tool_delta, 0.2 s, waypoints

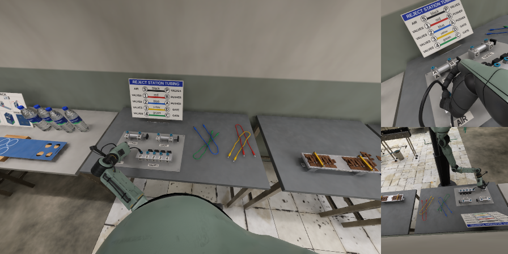R -483 716 460, -64 63 45, 67 16 73, 0, tips 18 43 128, 25 67 132, 8 54 76, -14 52 67. Base. Head -15 48. Camera 799, 0 74 67, 100 0 0

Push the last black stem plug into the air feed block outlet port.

R495499500500500500500t508524486i504476482m500500500r500500500 B500500500
